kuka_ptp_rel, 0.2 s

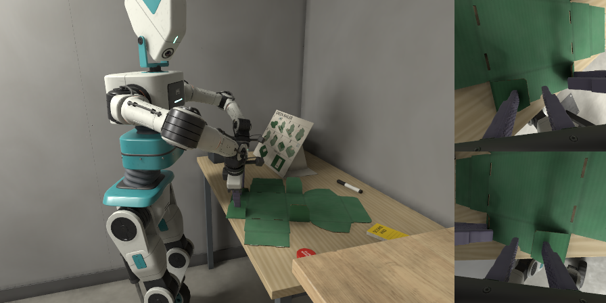R joints 87 43 -116 115 85 -39 69, 374 -60 836, 0 47 -88, 0 -88 -47, 46. L joints 70 47 -96 115 -100 51 -114, 374 62 836, 0 -47 -88, -1 -88 47, 45. Torso joints 391. Base. Camera 474 -1093 1342, -13 95 -29, 99 13 -2

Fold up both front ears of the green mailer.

R: PTP_REL {A1 4.72, A2 0.01, A3 0.23, A4 2.08, A5 1.17, A6 -7.29, A7 2.71}
L: PTP_REL {A1 4.13, A2 0.71, A3 0.36, A4 2.70, A5 0.23, A6 6.85, A7 3.21}
